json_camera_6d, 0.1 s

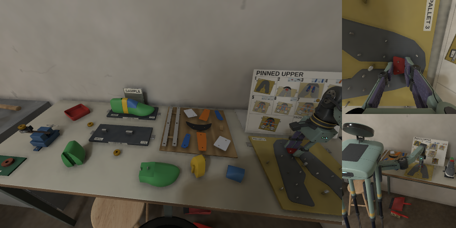R 515 146 548, 0 77 63, 9 -63 77, 27. Base. Camera 490, 0 -78 -63
{"arm": {"position": [0.515, 0.146, 0.548], "rotation": [-0.996, -0.060, 0.073, 0.094, -0.630, 0.771], "gripper": 0.027}, "base": [0.000, 0.000, 0.000]}

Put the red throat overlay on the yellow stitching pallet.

{"arm": {"position": [0.515, 0.147, 0.549], "rotation": [-0.996, -0.061, 0.072, 0.094, -0.629, 0.771], "gripper": 0.044}, "base": [0.000, 0.000, 0.000]}
